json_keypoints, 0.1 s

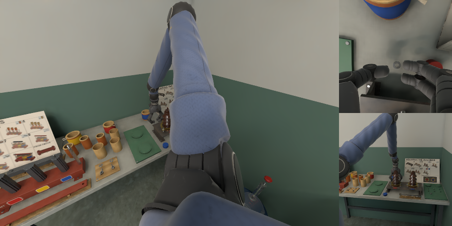R 517 -816 22, 0 0 -100, -49 -87 0, 24, tips 0 -24 159, 15 23 160, -15 23 160. Base. Head -68 32. Camera 88 -92 642, 32 -78 -53, -93 -38 0
{"arm": {"points": [517.6, -816.6, 141.7, 528.4, -797.2, 21.7, 506.5, -835.7, 21.7], "thumb": [0.0, -24.0, 158.8], "index": [15.2, 22.7, 159.7], "middle": [-15.2, 22.8, 160.4]}, "base": [0.0, 0.0, 0.000], "head": [-1.182, 0.557]}

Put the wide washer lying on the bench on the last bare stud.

{"arm": {"points": [516.7, -817.2, 139.9, 527.5, -797.8, 19.9, 505.6, -836.3, 19.9], "thumb": [0.0, -23.9, 158.9], "index": [15.2, 22.9, 159.8], "middle": [-15.2, 23.1, 159.7]}, "head": [-1.180, 0.558]}
